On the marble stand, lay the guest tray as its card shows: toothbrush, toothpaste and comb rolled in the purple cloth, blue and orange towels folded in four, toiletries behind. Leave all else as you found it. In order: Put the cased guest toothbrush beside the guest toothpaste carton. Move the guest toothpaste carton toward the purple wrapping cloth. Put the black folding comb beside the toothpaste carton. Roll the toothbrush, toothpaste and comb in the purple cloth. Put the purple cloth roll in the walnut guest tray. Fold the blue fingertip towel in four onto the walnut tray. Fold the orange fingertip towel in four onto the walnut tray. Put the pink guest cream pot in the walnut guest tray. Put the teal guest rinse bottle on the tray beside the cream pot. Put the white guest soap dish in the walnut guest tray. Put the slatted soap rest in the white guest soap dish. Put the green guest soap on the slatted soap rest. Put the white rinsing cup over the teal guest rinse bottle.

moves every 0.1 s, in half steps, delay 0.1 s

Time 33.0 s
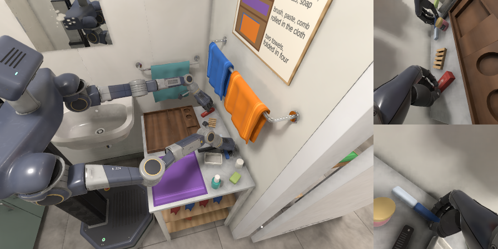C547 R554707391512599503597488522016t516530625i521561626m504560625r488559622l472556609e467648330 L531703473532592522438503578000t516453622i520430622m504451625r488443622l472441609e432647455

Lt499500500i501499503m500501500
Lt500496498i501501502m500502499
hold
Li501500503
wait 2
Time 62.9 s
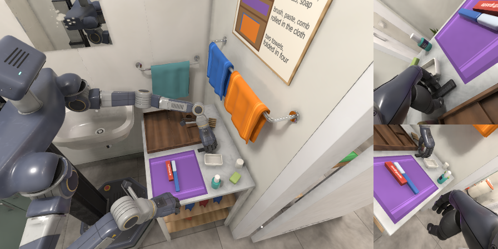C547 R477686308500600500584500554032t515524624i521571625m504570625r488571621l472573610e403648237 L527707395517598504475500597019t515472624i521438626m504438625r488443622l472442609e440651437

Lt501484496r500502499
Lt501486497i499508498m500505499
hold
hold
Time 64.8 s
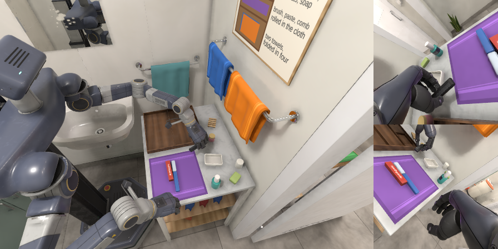C547 R477686308500600500584500554032t515524624i521571625m504570625r488571621l472573610e402648237 L510690387514598511438500579017t515470624i521437626m504438626r488445621l472442609e432646456

L456492474498464501500e503482503
L457494473498464501500
L459496474501464502500
L461498475501466502500
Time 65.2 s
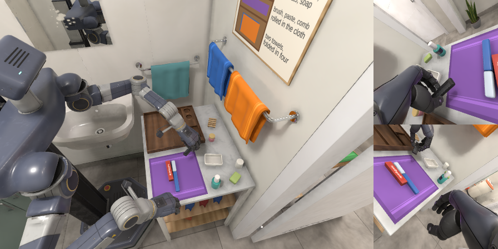C547 R477686308500600500584500554032t515524624i521571625m504570625r488571621l472573610e403648237 L501689382510598514419500559017t515470624i521437626m504438626r488445621l472442609e433643456

L464500475500466500500
L464500475500468500500
L466502476500468500500
L467504475500468500500t500487496m500506497e521498465
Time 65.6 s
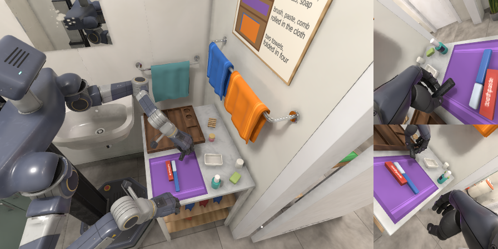C547 R477686308500600500584500554032t515524624i521571625m504570625r488571621l472573610e403648237 L493689376506598517407499537017t515470624i521437626m504438626r488445621l472442609e436643450

L467506475500468500500e521498460
L467506475500468500500e520502458
L469508474500468500500
L469510474500468500500
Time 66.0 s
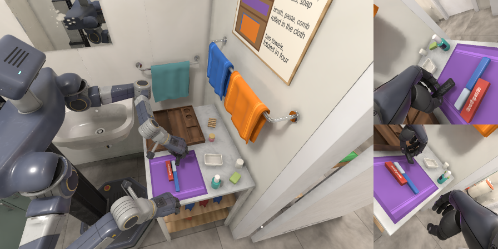C547 R477686308500600500584500554032t515524624i521571625m504570625r488571621l472573610e403647237 L487690370502598517401500514017t515470624i521437626m504438625r488445621l472442609e441644441

L469512474500468500500
L471514474500468500500
L474516475500470500500
L477514478500474500500
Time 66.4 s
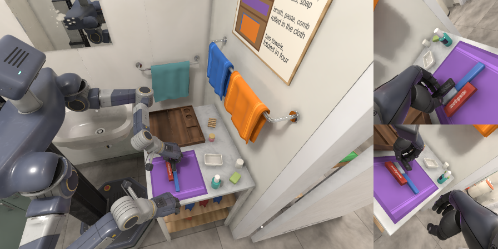C547 R477686308500600500584500554032t515524624i521571625m504570625r488571621l472573610e403647237 L480693364498599517401500489017t515470624i520437626m504438625r488445621l472442609e444647430

L482510484501480502500e507504464
L487508490501486502500
L492504496
hold
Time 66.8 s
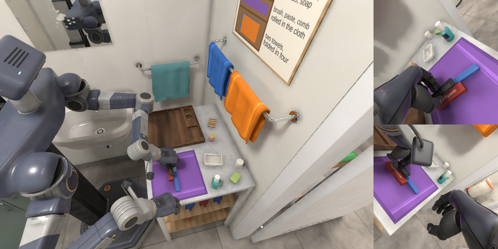C547 R477686308500600500584500554032t515524624i521571625m504570625r488571621l472573610e403647237 L477696361495598517403499476017t515470624i520437626m504438625r488445621l472442609e445648424

hold
L498502501
L500508500499502498500t499487497
L502512499499504498500
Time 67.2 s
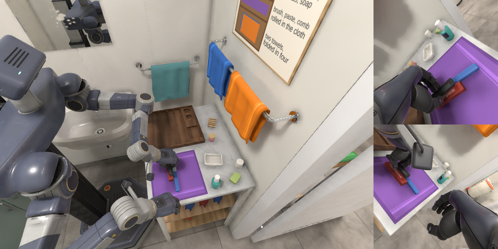C547 R477686308500600500584500554032t515524624i521571625m504570625r488571621l472573610e403647237 L477697361495598517403499477017t515470624i520437626m504438625r488445621l472442609e445648424

L502514499500506500500
L502516499500506500500
L502516499500506500500
L502514499
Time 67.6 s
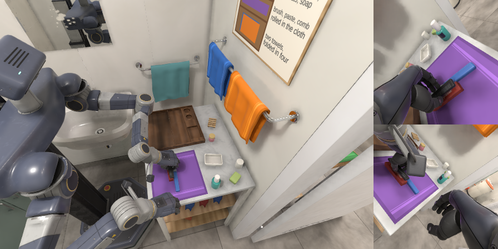C547 R477686308500600500584500554032t515524624i521571625m504570625r488571621l472573610e403647237 L478700360496598517402499481017t514470625i520438626m504438625r488445621l472442609e444650425

L502510499499504498500
hold
hold
hold
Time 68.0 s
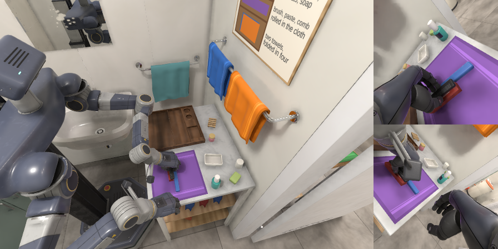C547 R477686308500600500584500554032t515524624i521571625m504570625r488571621l472573610e403647237 L479702360497599517402500483017t514470625i520438626m504438625r488445621l472442609e444651425

Lt500493498i500504499m500503499
Lt501500500i500501500m500501500
Lt500502500i500498500m500499500r500498500l500498500
Lt500502500i500497500m500497500r500497500l500497500
Lt500503500i500496500m500496500r500495500l500495500
Lt500507500i500492500m500492500r500488501l501491500
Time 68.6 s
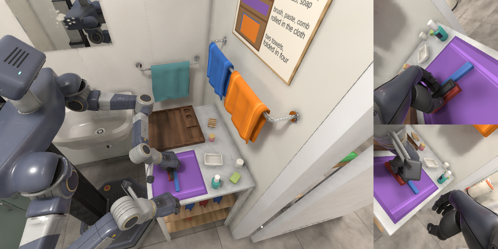C547 R477686308500600500584500554032t515524624i521571625m504570625r488571621l472573610e403647237 L479702360497599517402500483022t514473625i521435626m503436625r488443621l472439609e444651425

Lt500505500r500487501l500491500
Li500496500l500491500
Lt501500500r500495500l500494500
Ll500496500
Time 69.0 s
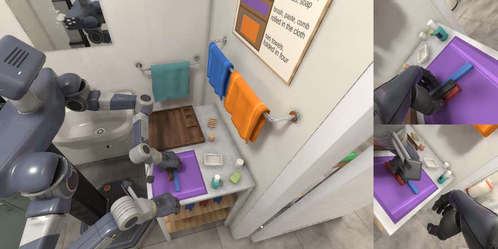C547 R477686308500600500584500554032t515524624i521571625m504570625r488571621l472573610e403647237 L479702360497599517402500483034t514478625i521429626m503429626r487430622l472429609e444651425

hold
hold
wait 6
R498498501500494500500t500498500i500502500m500502500r500502500l500502500 L497484503t500501500i500499500m501499500r500499500l500499500
R498498501500488500500 L495468504499502498500
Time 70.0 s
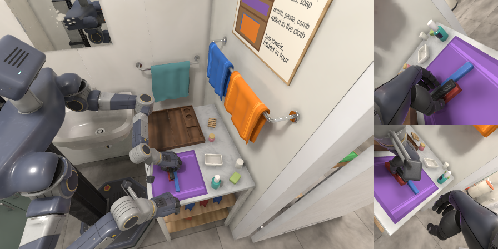C547 R477686308500600500583500556033t515523624i521571625m504571625r488571621l472573610e403647237 L479701360497599517402500483034t515478625i521428626m504429626r487428621l472426609e444650425

R498498501500482500500i500501500 L494456505496504498500r500499500e504476512
R497500503500478500500 L492454506494506499500
R495500504500476500500 L491466508494510499500
R495500504500476500500 L488484510496514498500
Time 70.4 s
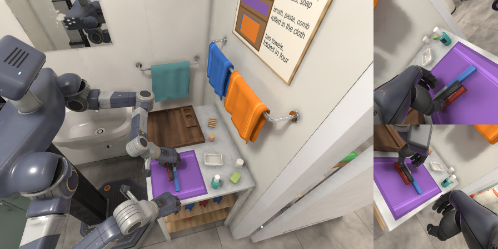C547 R477686309500600500573500568036t515522624i521572625m504572625r488573621l472575610e403648237 L477692361498599514401500488036t515478625i521428626m504428626r487427621l472425609e444646429

R494502505500478500500 L483494514497518500500
R491502508500478500500 L481498518496522501500
R488502510500478500500 L478498520496526501500
R486504511500480500500e510498502 L475496523496528501500
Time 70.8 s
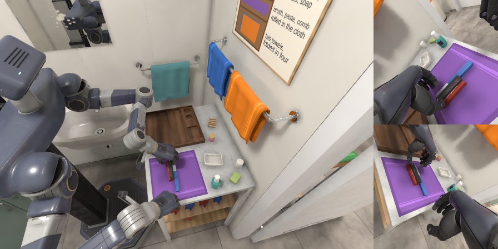C547 R476687310500600500561500579036t515522624i521572625m504572625r488573621l472575610e404649238 L474691364500599511400500504036t515478625i521428626m504428626r487427621l472425609e441647438

R486506511500480500500 L474496521496530501500
R484506513500480500500 L474498521496534501500e471498559
R484506515500480500500 L474498521497536500500e468496559
R484506515500480500500 L474498521497536500500e466498556
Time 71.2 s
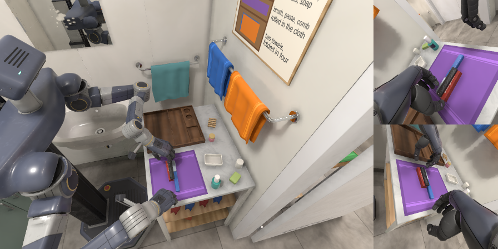C547 R473688313500600500548500588036t515522624i521572625m504572625r488573621l472575610e405650238 L469691368503600508404500529036t515478625i521428626m504428626r487427621l472425609e435647451

R484508515500480500500 L474498519497534503500e465502552
R484508515500480500500 L477498516497534503500e465498546
R484508515500480500500 L478498510497534500500e469496541
R484508515500480500500 L478500508497532500500
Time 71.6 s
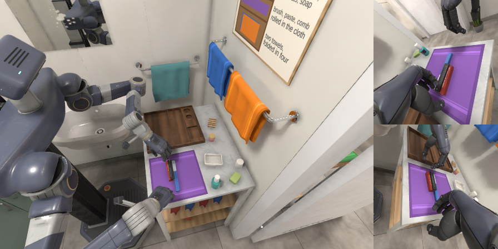C547 R470690316500600500534500594036t515522624i521572625m504572625r488573621l472575610e407651239 L464691371504600505415500553036t515478625i521428626m504428626r487427621l472425609e428647461

R487508516500480500500 L480500504497530503500
R487510516500478500500 L481502502498530504500
R487512516500478500500 L483506501498530501500
R487512516499478498500 L483510501498530501500
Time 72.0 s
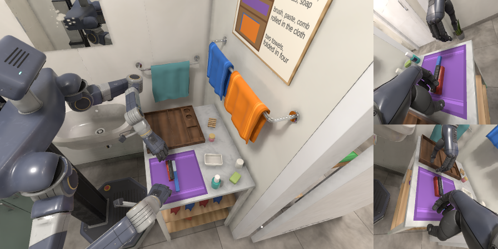C547 R467693319500600500518500598036t515522624i521572625m504572625r488573621l472575610e411653240 L460692372504600503429500571036t515478625i521428626m504428626r487427621l472425609e423647466

R487514516499478498500 L482512499498530501500
R487514516500478500500 L482514499498528501500e487496513
R485516517500478500500 L480518498497528503500
R487518518500478500500 L482520499498530504500
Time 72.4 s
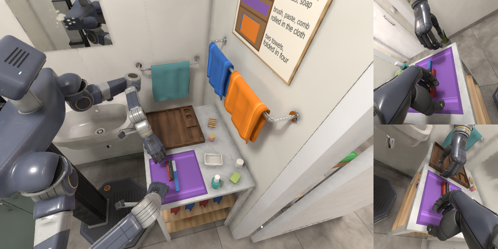C547 R465696322500600500501500600036t515522624i521572625m504572625r488573621l472575610e414655242 L456695371503600501447500585036t515478625i521428626m504428626r487427621l472425609e420647468

R487518518500478500500e525502508 L482522499500530503500
R487518518500478500500 L483522498498530501500
R488518517500480500500 L483522498498528501500
R488516517500482500500 L483520498498524501500
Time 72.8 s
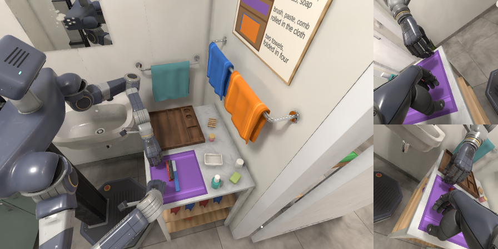C547 R462700326500600500485500599036t515522624i521572625m504572625r488573621l472575610e419656244 L453700371501600500467500594036t515478625i521428626m504428626r487427621l472425609e419648469

R490512513500486500500 L489516499498518501500
R492508509500490500500 L492510499500512500500
R495504504 L494504499500506500500
hold
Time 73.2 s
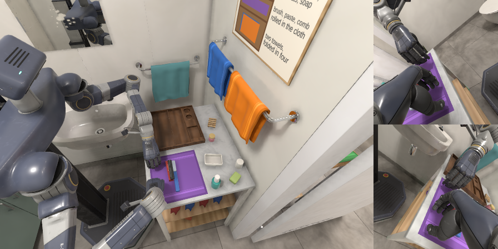C547 R461703328500600500477500597036t515522624i521572625m504572625r488573621l472575610e422657245 L451703370501600500477500597036t515478625i521428626m504428626r487427621l472425609e418650468

hold
R498500501 L498502501
R498504501 L498504501
R498508501 L498508501
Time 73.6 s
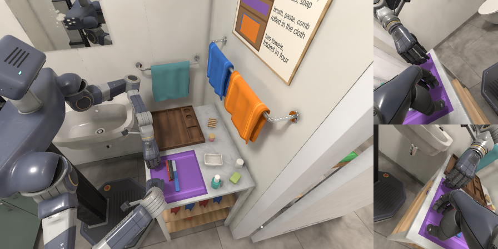C547 R461703328500600500477500597036t515522624i521572625m504572625r488573621l472575610e421657245 L451703370501600500477501597036t515478625i521428626m504428626r487427621l472425609e418650468

R498510501 L497510503
R498510501 L497512503e500498500
R497512503 L497512503e502498499
R497512503 L498512501e500504497
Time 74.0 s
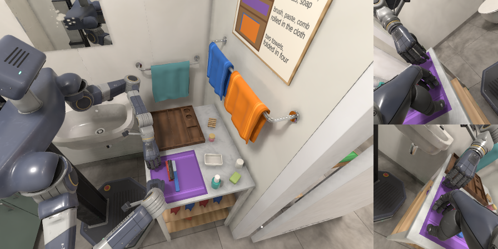C547 R461706328500600500477500597036t515522624i521572625m504572625r488573621l472575610e421659245 L451706371501600500477500597036t515478625i521428626m504428626r487427621l472425609e418651469

R498510501 L498510501
R498508501 L498508501
R498506501 L496506501
hold
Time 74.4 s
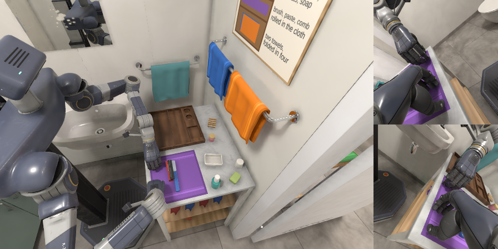C547 R461708329500600500477500597036t515522624i521572625m504572625r488573621l472575610e421660246 L451708371501600500477501597036t515478625i521428626m504428626r487427621l472425609e418652468

L497502500
hold
Rt500499500 L498502501
Li501500499
Lt501500499
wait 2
R498502501
Lt500499500m500501500r500504500l500504500
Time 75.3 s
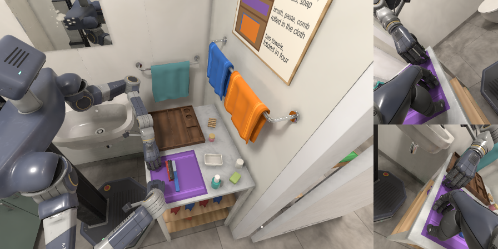C547 R461708329500600500477500597036t515521624i521572625m504572625r488573621l472575610e421660246 L451708371501600500477501597036t515479624i521428625m504428625r487427621l472425609e417652468

Lt500495500i499502500m500502500r500505500l500505500
Rm499500500 Lt500491499i499504500m500503499
hold
Rt500500501 Lt500496500m500502500r500502500l500502500
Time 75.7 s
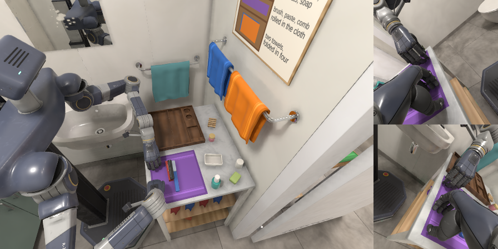C547 R461708329500600500477500597036t515521624i521572625m504572625r488573621l472575610e421660246 L451708371501600500477501597026t515471623i521430625m504430625r487432621l472430609e417652468

Rm500501501 Lm500502500r500503500l500503500
Rt500504500i500496500m500495500r500496500l501496500 L499500498t500496499i500504499m500503500r500503500l500503500
R498502504t500506500i500495500 L500500497t501489497i500508499m500505499r500503500l500503500
R497504505m500494500r500496500l500496500 L501500494t501488496i500508498m500505499
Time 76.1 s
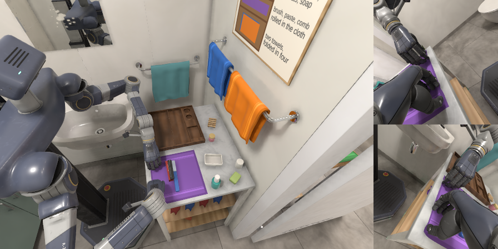C547 R461708329500600500477500597031t515523625i521569625m503569625r488570621l473572610e421660246 L451708370501600500477501597018t516467622i520434624m504434624r487436621l472433609e418652468

R496502508t500505500i500495500m501495500r500496500l500495500 L501500494t501491498i500506499r500502500l500502500
R496502508t500505500i500495500m501495500r500496500 L499498496t500495499i500504499m500504500r500503500l500503500
R496504508t500506500i500495500m500495500r500496500l500495500 L501498494t498508504i501498502m500502501r500505500l500506500
R496504508t500506500i500495500m500495500r500496500l500494500 L499498493t498508504i501498502m500502501r500505500l500506500
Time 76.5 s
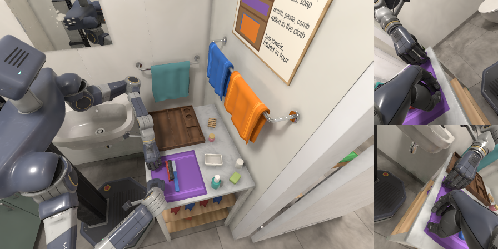C547 R461708330500600500477500597020t515528625i521563625m504563625r488565621l472567610e422660246 L451708369501600500477500597005t516459621i521440624m504438624r487439622l472437609e419652467

R496504508t500506500i500495500m500495500r500496500l500494500 L499500493t499506503i500499502m500503501r500505500l500506500
R496504508t500506500i500495500m500495500r500496500l500494500 L499500496t500499502i500503501m500504501r500505500l501506500
Rt500507500i500495500m500495500r500496500l500494500 L500500497i500504500m500504500r500505500l501506500
Rt500507499i500495500m500495500r500496500l500494500 Lt500495500i500505500m500505500r500505500l500506500
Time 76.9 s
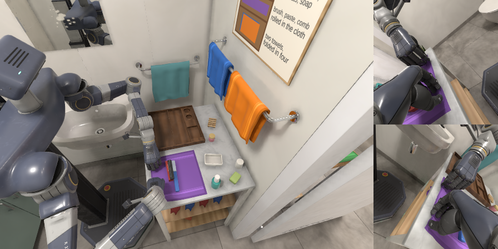C547 R460708331500600500477500597008t514534625i521557626m504557626r488560621l472559610e423660247 L452708368501600500477501597009t515465625i521441626m504442625r487445622l473445610e420652466

Rt501507499i500495500m500495500r500496500l500494499 Lt500493499i500506500m500505500r500505500l500506500
R500500500500500500500t501507500i500494500m500495500r500496500l500494499 L498500501t500493499m500505500r500505500
Rt501505500i500494500m500494500r500495500l500494500 Lt500494500i500506500m500505500r500505500
Rt500506500i500493499m500494500r500495500 Lt500495500i500506499m500505500
